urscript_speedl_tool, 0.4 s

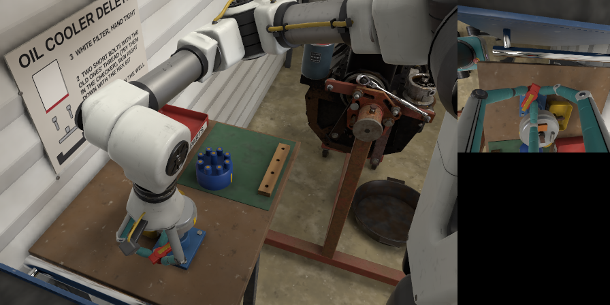R -128 599 384, -12 99 12, -66 -17 73, 22, tips 0 -19 199, 14 9 199, -14 8 199. Camera 1572, 0 68 73, 100 0 0

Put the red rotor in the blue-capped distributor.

speedl(in_tool([-0.135, 0.122, -0.107, 0.05, 0.10, -0.69]), a=5)
rq_move(245)
set_thumb([0.000, 0.004, -0.001])
set_index([-0.006, -0.004, -0.002])
set_middle([0.007, -0.005, -0.004])
